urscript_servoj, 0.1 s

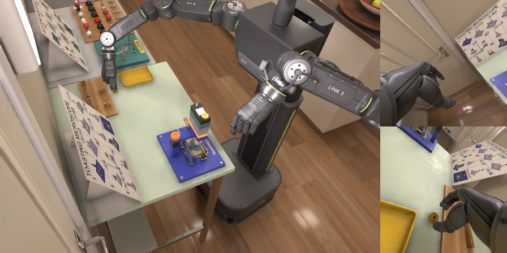R joints 81 62 -110 57 145 -57 -90, 532 -443 46, 0 0 -100, 49 87 0, 38, tips 13 14 105, 20 64 105, 5 64 105, -8 34 55, -18 33 50. L joints 142 66 -110 112 95 -81 43, 471 279 420, 0 0 -100, -100 4 0, 33, tips 13 -8 105, 12 -70 105, 5 -37 62, -9 -34 56, -18 -32 50. Torso joints 740. Base. Camera 926 606 1046, -41 -50 -76, -81 58 6
servoj([1.4171, 1.0867, -1.9264, 0.9883, 2.5269, -0.9896, -1.5678]) # right
rq_move(136) # right
set_thumb([0.013, 0.014, 0.105]) # right
set_index([0.020, 0.064, 0.105]) # right
set_middle([0.005, 0.064, 0.105]) # right
set_ring([-0.008, 0.034, 0.055]) # right
set_little([-0.018, 0.033, 0.050]) # right
servoj([2.4867, 1.1503, -1.9235, 1.9577, 1.6516, -1.4148, 0.7490]) # left
rq_move(151) # left
set_thumb([0.013, -0.008, 0.105]) # left
set_index([0.012, -0.070, 0.105]) # left
set_middle([0.005, -0.037, 0.062]) # left
set_ring([-0.009, -0.034, 0.056]) # left
set_little([-0.018, -0.032, 0.050]) # left
set_torso([0.740])
set_base([0.000, 0.000, 0.0000])

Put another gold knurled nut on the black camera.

servoj([1.3049, 1.0520, -1.8212, 0.9179, 2.5067, -0.9966, -1.5995]) # right
set_thumb([0.013, 0.013, 0.105]) # right
set_little([-0.018, 0.033, 0.049]) # right
servoj([2.4875, 1.1486, -1.9228, 1.9551, 1.6531, -1.4159, 0.7479]) # left
rq_move(152) # left
set_thumb([0.013, -0.008, 0.104]) # left
set_little([-0.017, -0.032, 0.049]) # left
set_torso([0.739])
set_base([0.000, 0.000, 0.0001])
